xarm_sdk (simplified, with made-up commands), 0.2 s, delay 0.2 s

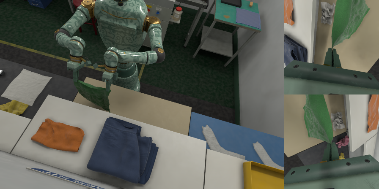R 626 -95 358, 55 0 -84, 84 0 55, 3. L 625 110 354, 55 1 -84, -84 0 -55, 3. Base. Camera 1037 349 1198, -46 -3 -89, -26 96 10
right.set_servo_cartesian([625.9, -94.6, 357.7, 146.6, -0.1, 90.3])
right.set_gripper_position(19)
left.set_servo_cartesian([624.8, 109.6, 353.7, -146.7, 0.7, -89.8])
left.set_gripper_position(20)
base.move(0.0, 0.0, 0.0)

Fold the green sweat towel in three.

right.set_servo_cartesian([632.1, -94.4, 368.0, 144.8, -0.2, 90.3])
right.set_gripper_position(9)
left.set_servo_cartesian([631.6, 110.2, 364.4, -145.3, 0.7, -89.7])
left.set_gripper_position(8)
base.move(-0.1, 0.0, 0.0)
